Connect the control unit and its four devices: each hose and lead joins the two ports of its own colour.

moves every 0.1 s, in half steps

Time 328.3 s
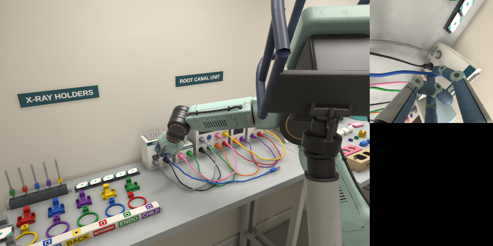C522 R479621463471578555463438569016t500528599i510504647m491504646e573558388

R498498500498500500500
R497496503
R494496508
R492496512
R491496516
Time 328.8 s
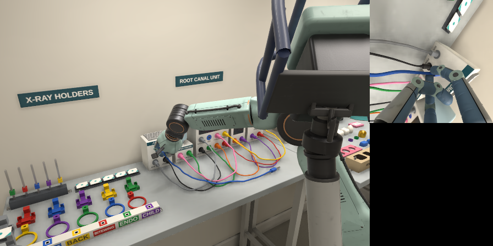C522 R478621464471579554463439570015t500528599i509500645m491500645e572559389

R492496518498498502500
R491498523493498514500i492504498m509504497
R490500527488500521500i493507499m508507499
R488498527497500505500t500500501i494510501m508510501
R484496528511500483500i492509500m510509499
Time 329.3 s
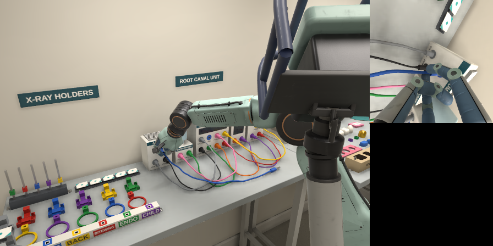C522 R476620467466580550467440573019t500528599i510492643m491492642e572560391

R479498527519500473500t500500502
R483496524517502476500t500500502i490508499m510508498
R485500526505502497500
R488500529495500515500
R490502529495500515500
